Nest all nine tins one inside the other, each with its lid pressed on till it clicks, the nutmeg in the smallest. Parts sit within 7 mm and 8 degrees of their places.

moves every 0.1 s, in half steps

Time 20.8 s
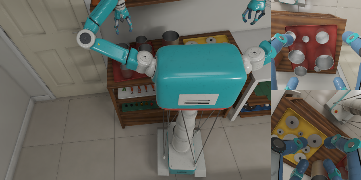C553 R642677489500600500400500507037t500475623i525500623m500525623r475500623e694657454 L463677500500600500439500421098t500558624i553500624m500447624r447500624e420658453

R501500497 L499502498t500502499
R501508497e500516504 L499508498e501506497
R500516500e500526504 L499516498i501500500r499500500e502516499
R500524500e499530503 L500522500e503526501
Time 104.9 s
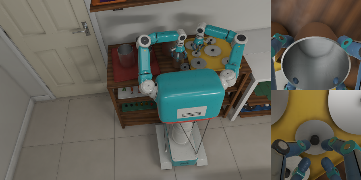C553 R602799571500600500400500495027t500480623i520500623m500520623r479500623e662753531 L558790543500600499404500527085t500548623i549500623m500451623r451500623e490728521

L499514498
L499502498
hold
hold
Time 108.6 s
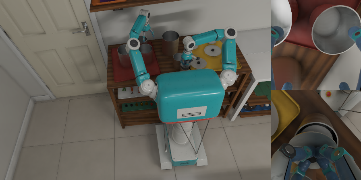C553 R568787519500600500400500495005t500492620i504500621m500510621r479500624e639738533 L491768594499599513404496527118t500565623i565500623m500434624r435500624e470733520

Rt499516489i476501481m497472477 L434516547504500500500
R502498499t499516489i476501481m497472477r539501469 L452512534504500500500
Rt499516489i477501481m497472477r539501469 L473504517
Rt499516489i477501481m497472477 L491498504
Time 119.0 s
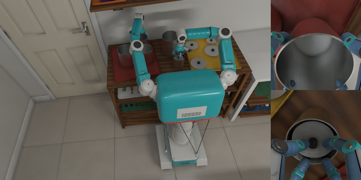C553 R557784542499600508400499495031t500478623i522500623m500522623r477500623e630736533 L482780600499600508404497527098t500554624i555500624m500443624r444500624e475743526

Li447498485m497559484r556498484
R512496507t500497500i503500500m500504500r497500500 L503480496i447498485m497559484r556498484
R534496526 L506450493504500500500i447498484m497559483r556498483
R559496545499500498500i503500500e550506498 L508420489509500500500i447498484m496559483r556498483
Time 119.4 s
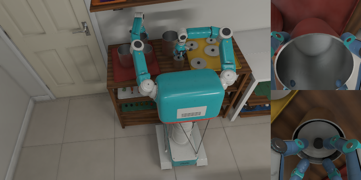C553 R561783545499600508400499495035t500476623i524500623m500524623r476500623e633736533 L482775600499600509404497527098t500554624i555500624m500443624r444500624e476741525

R574496558e562506495 L508400485512500501500i447498484m496559483r557498483
R582496565497500499500 L512394479512498501500t500465494i447498485m496559484r557498484
R585498568 L521396470509500500500i447498485m496559483r557498484
R584502566 L535420453498500501500i447498485m496559483r557498484e502452472
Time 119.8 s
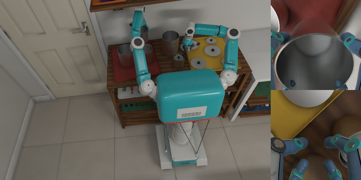C553 R578783559499600506400500495037t500475623i525500623m500526623r475500623e646739532 L485754595499599517404495527098t500554624i555500624m500443624r444500624e478731521

R583504567497500499500 L549454430487500500500i447498485m496559483r557498484e479458470
R582506565 L556482418484500499500i447498485m496559483r557498484e454468469
R578510563 L558494417490500498500i447498485m496559483r557498483e444474465
R575514562500500500500 L559496415i447498485m496559483r557498483e446476466
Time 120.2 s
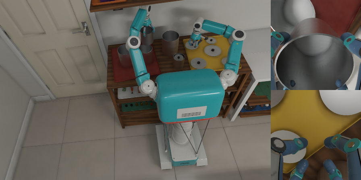C553 R594785571500600505400500495037t500475623i525500623m500526623r475500623e656743530 L495749582499600509404497527098t500554624i555500624m500443624r444500624e470723514

R578518563497500499500 L562496411i447498485m496559483r557498483e457478465
R582520565 L564496410i447498485m496559483r557498483e470480470
R582520565 L566498409i447498485m496559483r557498483e481480474
R582520565500500500500 L564502410i447498485m496559483r557498483e487482477
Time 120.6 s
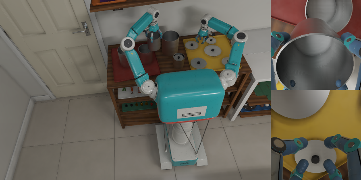C553 R614790587500600503400500495037t500475623i525500623m500526623r475500623e660747530 L510749560499600508404497527098t500554624i555500624m500443624r444500624e463718507

R580520566 L561516414i447498485m496559483r557498483e491486482
R580522566497500499500 L556534418i447498485m496559483r557498483e494490487
R581520568 L553552424t500466494i447498485m496559483r557498483
R575518562 L548562429i447498485m496559483r557498483
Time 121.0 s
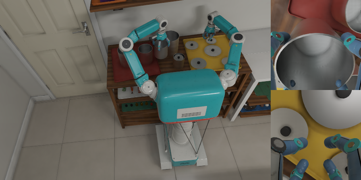C553 R630795599500600502400500495037t500475623i525500623m500526623r475500623e656752533 L521754544499600508404497527098t500554624i555500624m500443624r444500624e461716504

R562516552499500498500 L546568434i447498485m496559483r557498483
R546510536 L546570434i447498485m496559483r557498483
R521502517 L546570434i447498485m496559483r557498483e520498510
L544570437i447498485m496559483r557498483e527496511
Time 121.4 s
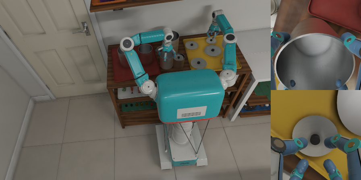C553 R642799609500600501400500495037t500475623i525500623m500526623r475500623e646755537 L533772528499600508404497527098t500554624i555500624m500443624r444500624e463717506

L536570445i447498485m496559483r557498483e530504517
L526566461i447498485m496559483r557498483e525510521
L513548481i447498485m496559483r557498483e517510516
L504526494i447498485m496559483r557498483
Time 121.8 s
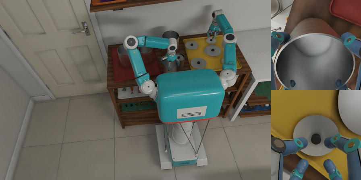C553 R642798609501600501400501495037t500475623i525500623m500526623r475500623e646755537 L538786520499600508404497527098t500554624i555500624m500443624r444500624e469718509

L499510498i448498486m496559483r558498483
Li448498486m496559483r558498483
Li448498486m496560483r558498483
Li448498486m496560483r558498483
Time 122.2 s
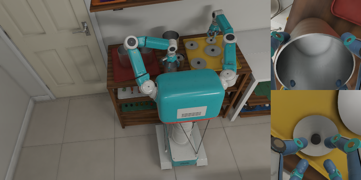C553 R642798609501600501400501495037t500475623i525500623m500526623r475500623e646755537 L538788520499600508404497527098t500554624i555500624m500443624r444500624e469718510

R502506499501500502500t500506500i493500500m500494500r507500500 L499500498500500500500t500479499i466498496m497539496r538498495
R504530498502500504500t500511500i488500500m500489500r512500500 L499502498t500496500i494500501m499507501r507500501
R504550498501500506500t500511500i488500500m500489500r513500500 Lt500501500i501500500m500499500r499500500
R502550499t500505500i494500499m500490500r506500499 Lt500502500i502500500m500498500r498500500
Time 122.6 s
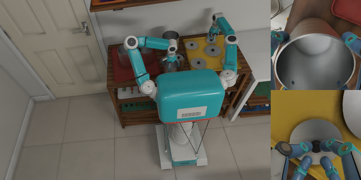C553 R643806609498600502400498495018t500485623i516500624m500517623r485500624e650758537 L538788520499600508404497527102t500556624i557500624m500441624r441500624e469718510

R499534498t500504500i494500499m500495500r506500499 Lt500503500i503500500m500497500r497500500
R499514498t500501500i497500499m500498499r504500499 Lt500508499i506500500m500494500r495500500
R501506497t500506497i490500495m500491495r511500495 L498486501t500515499i514500499m500485498r486500499
Ri489500495m500489494r513500494 L494458505t500512499i511500499m500489499r488500499
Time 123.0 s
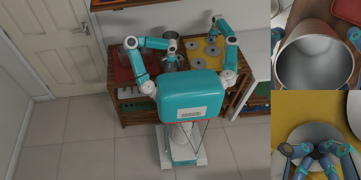C553 R643809609497600502400497495016t500486623i514500623m500515623r485500624e651761536 L538788520499600508404497527117t500564623i563500624m500434623r435500624e468719510

Rt500507496i488500494m500488494r514500493 L482438517t500507500m500495500r494500500
Rt500507496i488500494m500488494r515500492 L458438537498500501500i502500500m500502501
Rt500508496i486500493m500486493r516500491 L436450557496500500500r502500500e451508481
Rt500509495i485500492m500485492r517500490 L424464569496500500500
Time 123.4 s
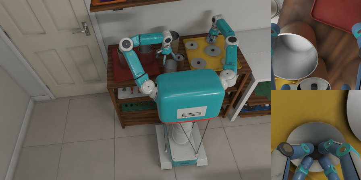C553 R643810609497600502400497495015t500487622i513500623m500515623r486500623e651761536 L528775530500600506404498527126t500571623i571500623m500429623r430500623e460718506

R499494498t500510495i484500491m500484491r518500490 L421474571
R502482499i483500490m500483490r519500489 L421478571498500501500
R491466491t500511494i481500489m500482489r520500488 L421476571497500499500
R466454470t500512493m500481489r522500487e533468485 L421476571496500500500e479516497
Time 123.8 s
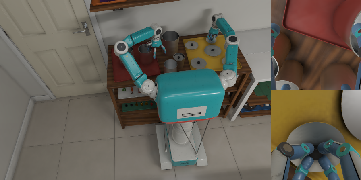C553 R642807609497600502400498495014t500487622i513500622m500514622r486500623e652759536 L512771544500600504404499527126t500571623i570500623m500429623r430500623e451724504

R444454451t500513493i479500488m500480488r523500486 L422476570e488510499
R432462439t500514492i478500486m500479487r524500485 L422476570498500501500
R423466435500500500500i477500486m500478487r525500484 L425478566498500501500
R417466433t500515491i476501485m500477486r526501483 L438484556498500501500
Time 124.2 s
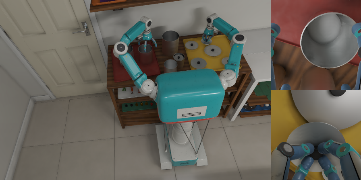C553 R625798596498600502400498495014t500487622i513500622m500514622r486500623e660753532 L494766561500600500404500527126t500571623i570500623m500429623r430500623e450727505

R419466432t500516491i475501484m500476485r527501482 L458486537
R421468431t500516490i474501483m500475484r528501481e496472495 L479492517
R421468431t500517490i473501482m500474483r529501480
R419468432t500518489i473501481m499473482r530501479 L501496497500500500500
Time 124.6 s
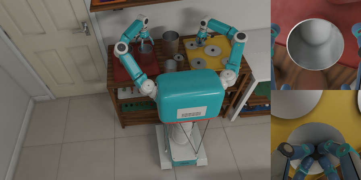C553 R607791581498600502400498495013t500488622i513500622m500514622r486500623e660747530 L490765565500600500404500527126t500571623i570500623m500429623r430500623e450728507

R420468434499500498500t500518488i472501480m499472480r531501477
R420468434t500519487i471501479m499471479r532501476
R419470432t500520487i470501478m499470478r533501475
R419470432t500520486i469501476m499469477r534501473
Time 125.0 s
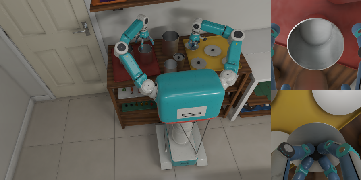C553 R592786569499600502400499495013t500488622i512500622m500514622r486500623e653743532 L490765565500600500404500527126t500571623i570500623m500429623r430500623e450728507

R420472434e455472503
R419480432
R418488430
R417494431
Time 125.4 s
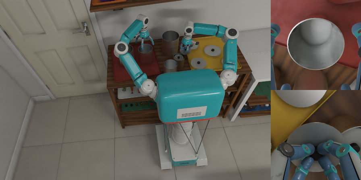C553 R571782553499600502400499495013t500488622i512500622m500514622r486500623e642738533 L490765565500600500404500527126t500571623i570500623m500429623r430500623e450728507

R424496436
R437498446i469501477m499469477r534501473
R458500462i469501477m499469477r534501473
R478500482i469501477m499469477r534501473
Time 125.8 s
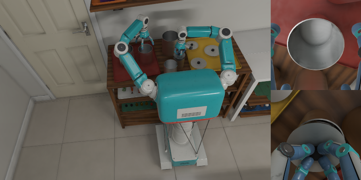C553 R559782544499600501400499495013t500488622i512500622m500514622r486500623e631737534 L490765565500600500404500527126t500571623i570500623m500429623r430500623e450728507

Ri469502477m499469477r534501473
Ri469502477m499469477r534502473
Ri469502477m499469477r534502473
Ri469502476m499469477r534502472
Ri469502476m499469477r534502472
R502496499i469502477m498469477r535502472
Ri469502476m498469477r534502472
Ri469502476m498469477r534502472
